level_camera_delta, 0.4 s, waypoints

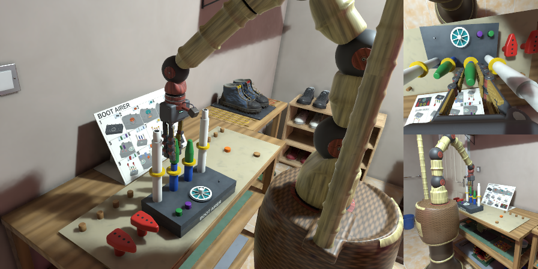R -62 521 889, 0 100 -2, -62 -1 -78, 31. Camera 741, 3 45 89, 100 -6 0

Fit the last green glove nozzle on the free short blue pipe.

R499506500500500500487
